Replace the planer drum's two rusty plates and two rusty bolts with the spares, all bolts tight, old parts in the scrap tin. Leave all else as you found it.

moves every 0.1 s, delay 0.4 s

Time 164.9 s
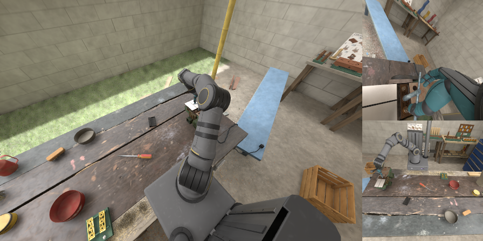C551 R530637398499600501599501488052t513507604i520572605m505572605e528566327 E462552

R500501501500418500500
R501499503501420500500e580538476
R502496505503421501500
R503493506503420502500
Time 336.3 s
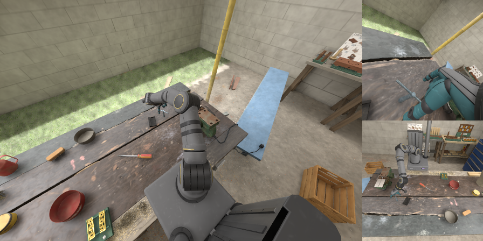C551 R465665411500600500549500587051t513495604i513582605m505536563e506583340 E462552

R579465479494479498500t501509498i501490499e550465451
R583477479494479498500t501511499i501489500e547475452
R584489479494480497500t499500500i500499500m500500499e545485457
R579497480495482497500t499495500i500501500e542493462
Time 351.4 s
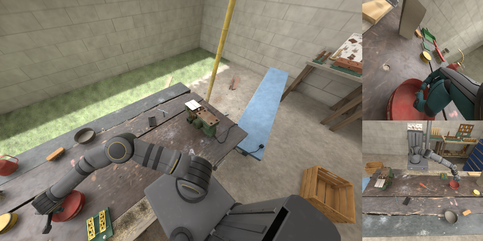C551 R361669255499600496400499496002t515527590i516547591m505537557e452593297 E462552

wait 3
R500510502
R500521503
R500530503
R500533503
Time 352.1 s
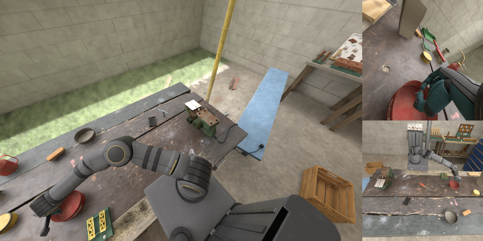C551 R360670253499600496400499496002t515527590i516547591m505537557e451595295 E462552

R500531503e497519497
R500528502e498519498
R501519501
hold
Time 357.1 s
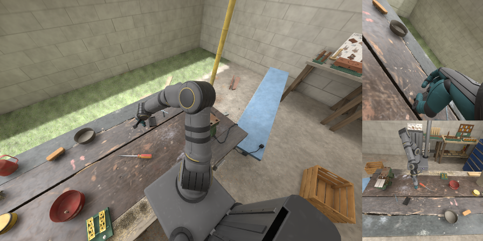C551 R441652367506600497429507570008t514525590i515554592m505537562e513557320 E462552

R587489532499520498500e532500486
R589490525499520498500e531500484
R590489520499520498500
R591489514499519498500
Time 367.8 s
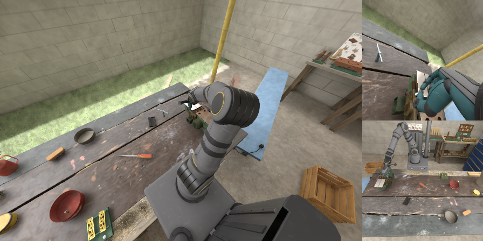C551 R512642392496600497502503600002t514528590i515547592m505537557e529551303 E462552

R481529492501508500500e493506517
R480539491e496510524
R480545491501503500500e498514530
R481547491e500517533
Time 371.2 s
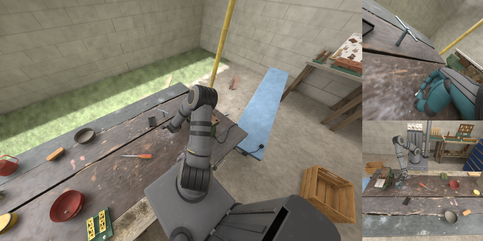C551 R492686382498600507529494595002t515527590i516547591m505537557e518571333 E462552

hold
Ri500499500
Rt500501500
Rt500499500i500501500
Rt500498500
Rt500497500i500503500
Rt500497500i500503500
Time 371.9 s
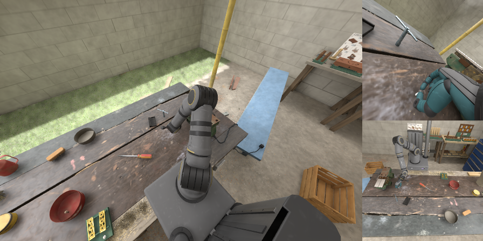C551 R492686382498600507529494595002t515527590i516547591m505537557e518571334 E462552

Rt500497500i499506500m500500501
Rt500499500m500500503
Rm500500504
hold
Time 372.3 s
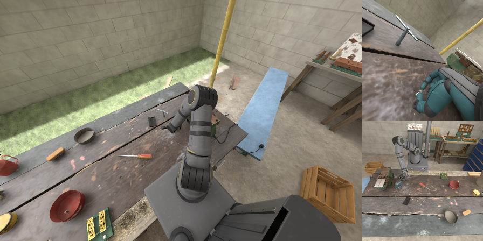C551 R492686382498600507529494595005t515525590i516549591m505537557e518571334 E462552

Rt500501501m500500502
hold
Rm500500501
hold
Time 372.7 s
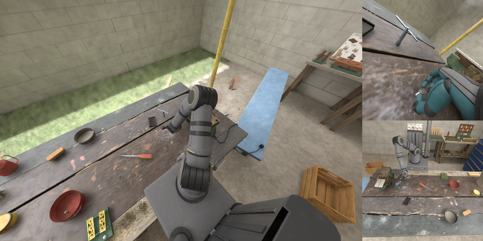C551 R492686382498600507529494595009t514524590i515554591m505537560e518571334 E462552

hold
R501487501
R503474502
R509458506499501500500
R515447510499503500500
R522436515498504500500
R528428518499505500500
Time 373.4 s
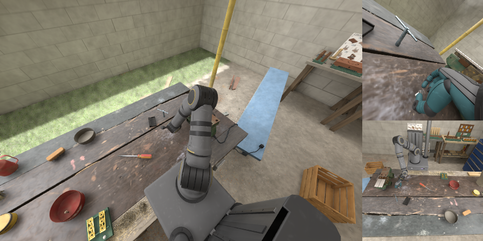C551 R492685382498600507529494595008t514525591i515554591m505537562e518571333 E462552

R533424520498505500500
R539426523498504500500
R550440526496499499500
R562457530493492498500e525497486
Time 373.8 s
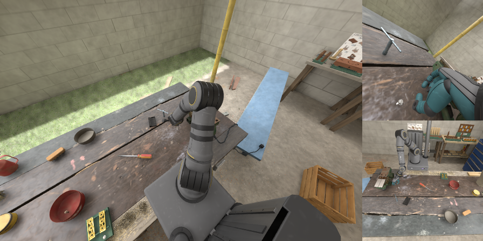C551 R497669385499600506532495595008t514525591i515554591m505537562e518560323 E462552

R570478533490483496500e543511504
R571493534488477495500e558523516
R561502530489476495500
R549505524491479496500
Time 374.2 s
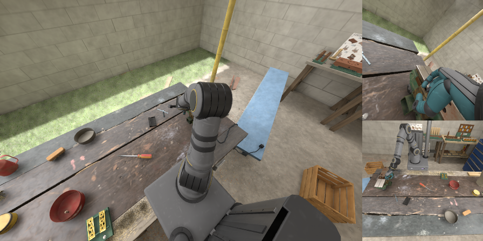C551 R509648392500600503535497594008t514525591i515554591m505537562e518551309 E462552

R531504515494485497500
hold
R506501503
hold
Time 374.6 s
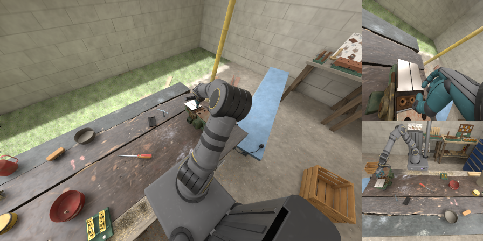C551 R529645401505600492515508599008t514525591i515554591m505537562e532555311 E462552

hold
hold
hold
hold
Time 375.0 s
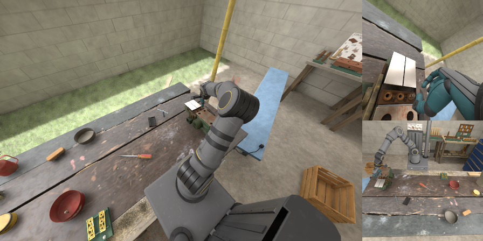C551 R535646404508599488505511599008t514525591i515554591m505537562e540560314 E462552

hold
R501508498502500502500
R502516497503500503500
R503521496
R502521497502500501500
hold
R500508499501500500500
hold
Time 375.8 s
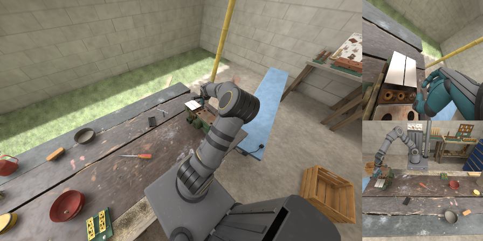C551 R536648404507599490505510599008t514525591i515554591m505537562e540561314 E462552

Rt500502500i500497500
Rt500504500i500495500
hold
Rt500503500i500495500
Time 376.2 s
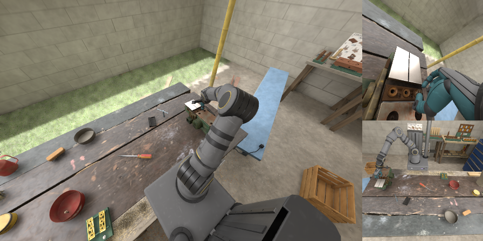C551 R536653403506599491505508600008t514525591i515554591m505537562e540561315 E462552

Ri500495500
Rt500497499i501495500
Rt500499499i500499499
Rt501502498i501498498m500500498
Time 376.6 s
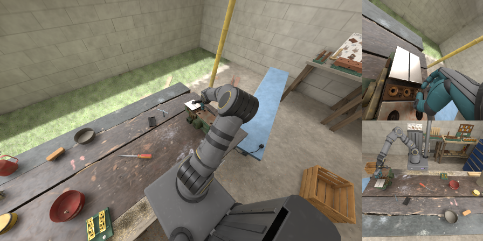C551 R536653403506600492505508600003t514527591i515550592m505537562e540561315 E462552

Rm500500497
R499500500i500497499
Ri500497499m500500497
Rm500500497
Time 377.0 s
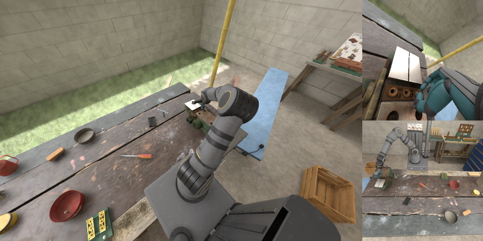C551 R536653403506600492505508600003t514527590i515547592m505537562e540561315 E462552

hold
hold
R498501501498484501500t500502500
R497502501496467502500
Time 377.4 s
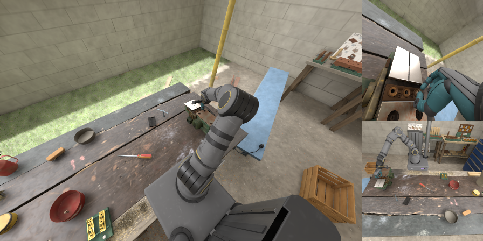C551 R536653403506600492505508600002t515528590i515548592m506537558e540561315 E462552

R498501501495453503500e565552492
R499500501495446505500
R499499501495444506500
R500499501496445506500
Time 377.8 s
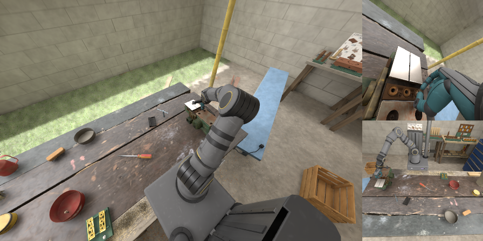C551 R536653403506599491498509600002t515527590i515548592m506537557e541562315 E462552

R500499501497459505500t500503499
hold
R500500500i501497499
Rt500503499
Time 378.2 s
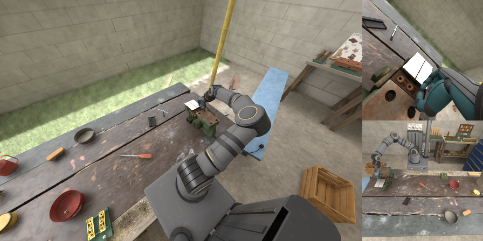C551 R535653403508599488447514584001t515528590i515547592m506537557e559577314 E462552

hold
R500500501500499500500
hold
hold
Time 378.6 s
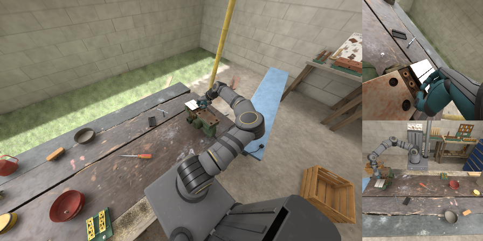C551 R535653403508599489426513566001t515528590i516547592m506537557e562588317 E462552

hold
hold
R500499501
R500497501
R500495501
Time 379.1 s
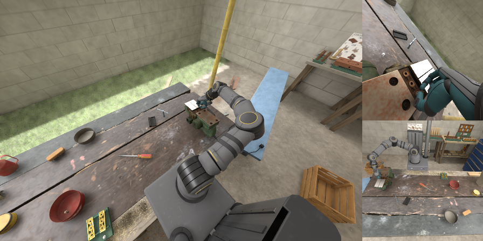C551 R535653403508599489425513565001t515528590i516547592m506537557e563588318 E462552

R499494501
R499493501i500497498
R498493501
R499493501
R499494501i500498499
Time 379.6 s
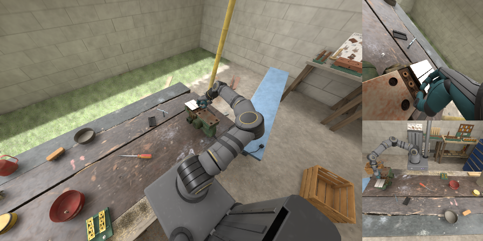C551 R535652403508599489425513565001t515528590i516547592m506537557e562588318 E462552

hold
hold
hold
R499499500
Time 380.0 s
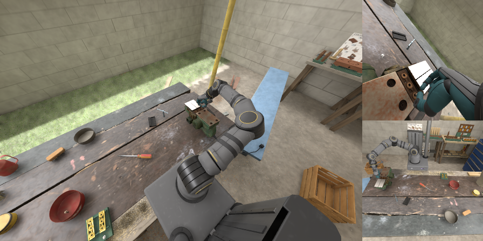C551 R535650403508599489425513565001t515528591i516547592m506537557e562587318 E462552

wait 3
R496490498
R491480494
R482473487
R474472481500499500500e500479484
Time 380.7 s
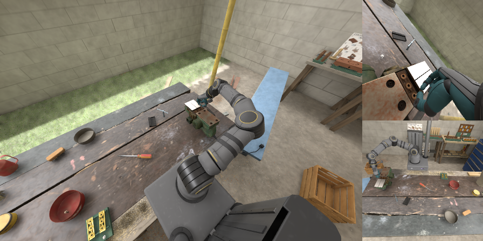C551 R535649404508599489425513565001t515528590i515547592m506537557e562587318 E462552

R466476479500498501500
R460481479
R455489483500497501500
R451496487500497501500
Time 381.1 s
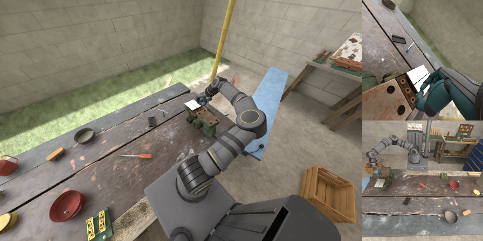C551 R532644401508599489425513565001t515528590i515547592m506537557e561584316 E462552

R449501492501496501500
R448504495501496501500
R448505496501495501500
R448505495500494502500
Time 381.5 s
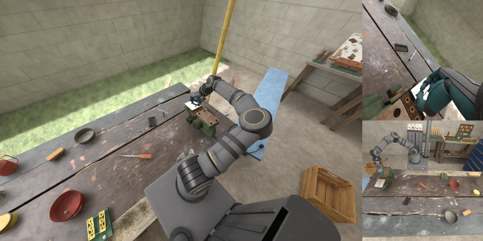C551 R520639395507599490424512563001t515528590i515547592m506537557e561578312 E462552

R448505495500494502500e486500516
R448506493500494501500e486500516
R449506491501494501500
R449506490501494501500
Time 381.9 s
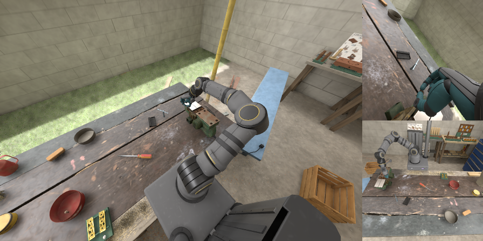C551 R505640393507599491421511560001t515528590i515547592m506537557e557575314 E462552

R450506488501493501500
R450506486501493501500
R451506485501493501500
R451506483500493501500
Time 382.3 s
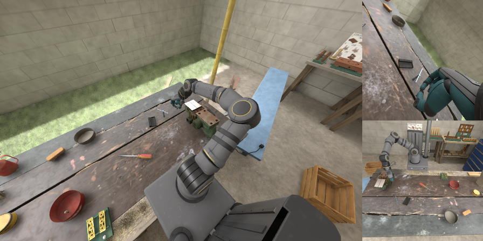C551 R490642391507599491417510555001t515528590i515547592m506537557e552575319 E462552

R452506481500493501500
R452506479500492501500
R453506477500492501500e480499512
R454506476501492501500e479499511
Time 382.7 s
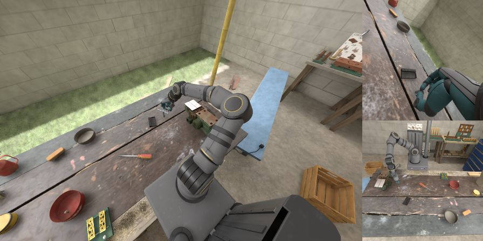C551 R475644387506600493413509549001t515528590i515547592m506537557e547573323 E462552

R455505475501492501500
R456506474501492501500
R456506472500492501500
R458506470500492501500
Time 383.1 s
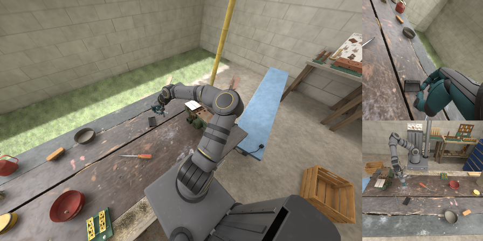C551 R461646380506600493409509542001t515528590i515547592m506537557e540572327 E462552

R459506469500493501500
R460506467500493501500
R461506466500492501500
R462506465500492501500e476498504
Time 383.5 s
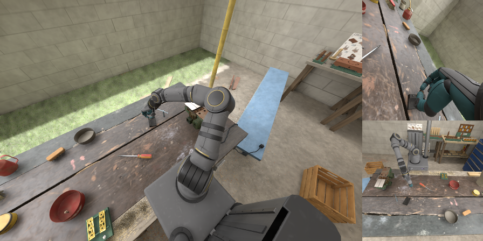C551 R447647372506600494406508534001t515528590i515547592m506537557e533571330 E462552

R464505464500492501500e476498503
R465505462500492501500e475497502
R467506461500493501500e474496500
R468506460500493501500
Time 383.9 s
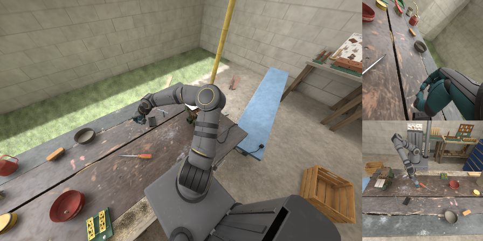C551 R435649362506600495404507527001t515528590i515547592m506537557e525570331 E462552

R469506459500493502500
R470506458500493501500
R472506457500493501500
R473505456500493501500
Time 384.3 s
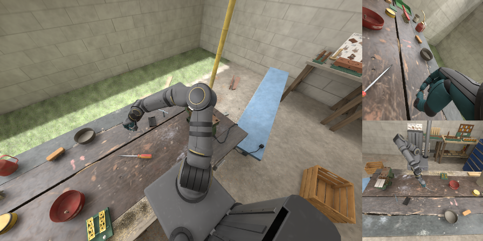C551 R425651351505600495402506519001t515528590i515547592m506537557e518569332 E462552

R476505455500493501500
R477505454500493502500
R479506453500493501500
R480506453500494502500
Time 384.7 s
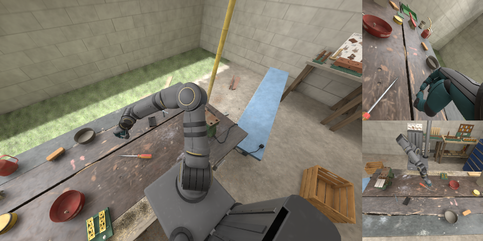C551 R416653338505600496401505512001t515528590i515547592m506537557e509567331 E462552

R481505452500494501500
R483505452500495501500
R483505452500495501500
R483506452500496502500
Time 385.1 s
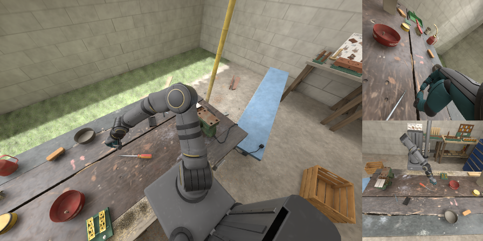C551 R409655324504600496400504504001t515528590i515547592m506537557e501565327 E462552

R479506454500496502500
R475505457e469500475
R469505462500497501500e468506480
R465505465500498501500e467511484
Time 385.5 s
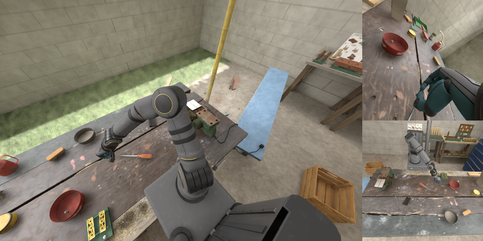C551 R404657310503600497400503499001t515528590i515547592m506537557e492562320 E462552

R461506468e466514484
R460506468500499502500
R459505469
R460505469
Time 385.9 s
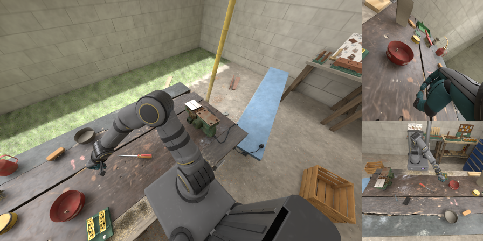C551 R396658297502600496400502496001t515528590i515547592m506537557e482561312 E462552

R460505470500500502500
R460506470
R460509470500501502500i501497498
R463511472t500503499i501496498
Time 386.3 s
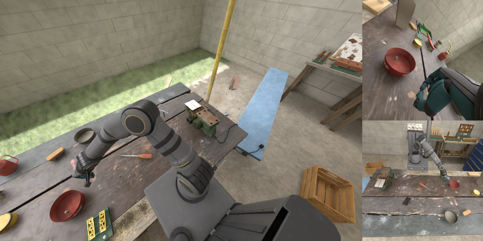C551 R384661287501600497400501494001t515528590i515547592m506537557e472566307 E462552

R473509479
hold
hold
Ri500497499
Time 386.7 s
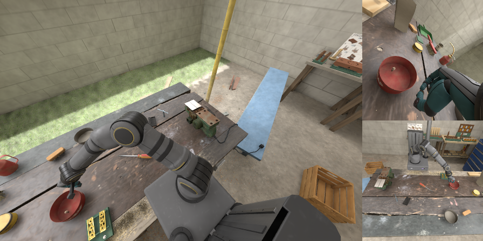C551 R372663277500600496400500495001t515528590i516547592m506537557e463573303 E462552

hold
hold
hold
hold
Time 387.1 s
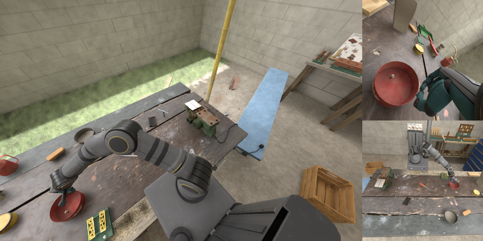C551 R367665273499600497400499495001t514528591i516546592m506537557e458579299 E462552

hold
R501498501
hold
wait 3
R491505494
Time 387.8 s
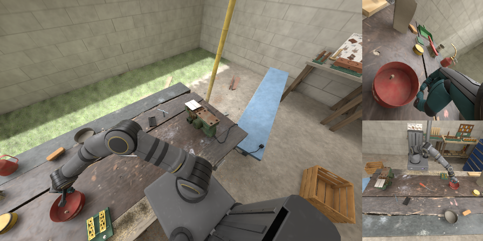C551 R366665273499600497400499495001t514528591i515546592m506537557e458579299 E462552

R483511487500501501500
R478515483
R480514485
R486510490
hold
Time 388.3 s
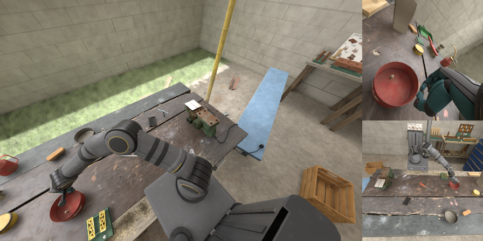C551 R366665273499600497400499495001t514528591i515546592m506537557e458579299 E462552

hold
hold
hold
hold
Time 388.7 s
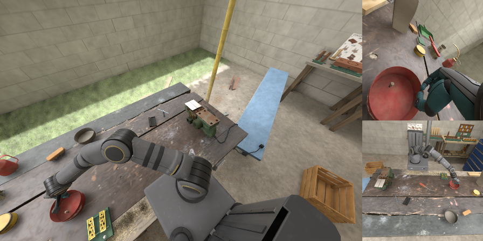C551 R360669268499600497400498496001t514528591i515546592m506537557e453586295 E462552

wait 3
R501510501
R501521501
R501530501
R501532500e493520497
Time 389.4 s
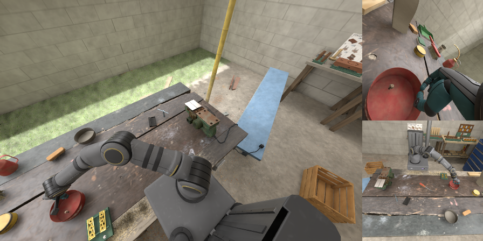C551 R359670267498600497400498496001t514528591i515546592m506537557e453587294 E462552

R501530501
R501527500
R501519501
hold
